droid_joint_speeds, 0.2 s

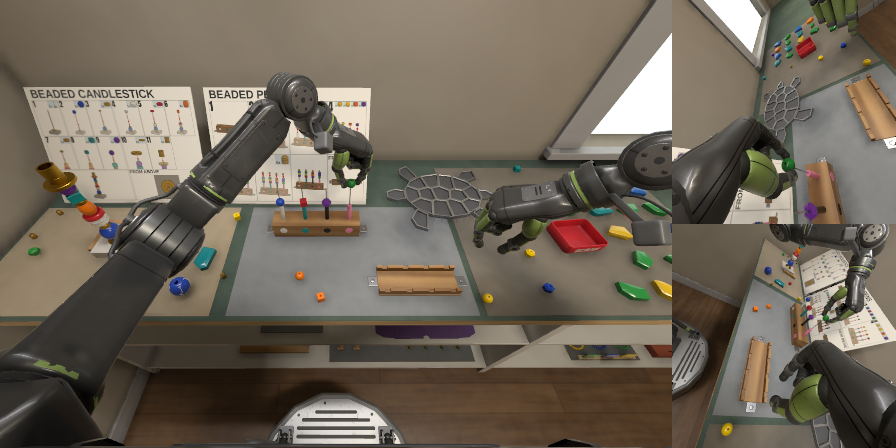R joints 117 81 -118 116 118 -58 -43, 380 -279 171, -2 1 -100, 34 94 0, 12, tips 15 28 124, 15 66 126, 6 44 74, -10 40 66, -21 39 59. L joints 66 9 -47 75 67 -82 -21, 552 -36 169, 1 0 -100, -34 94 -1, 7, tips 15 -31 124, 15 -61 126, 6 -44 64, -10 -42 57, -22 -41 52. Torso joints 402. Base. Head 0 50. Camera 100 -2 564, 64 0 -77, 0 -100 0

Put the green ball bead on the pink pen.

[0.00, 0.00, 0.00, 0.00, 0.00, 0.00, 0.00, 0.88, 0.000, 0.000, 0.000, 0.000, 0.000, 0.000, 0.000, 0.000, 0.000, 0.000, 0.000, 0.000, 0.000, 0.000, 0.000, -0.06, 0.01, -0.01, 0.00, -0.02, 0.05, -0.03, 1.00, 0.000, 0.000, 0.000, 0.000, 0.000, 0.000, 0.000, 0.000, 0.000, 0.000, 0.000, 0.000, 0.000, 0.000, 0.000, 0.000, 0.000, 0.000, 0.00, 0.00, 0.00]
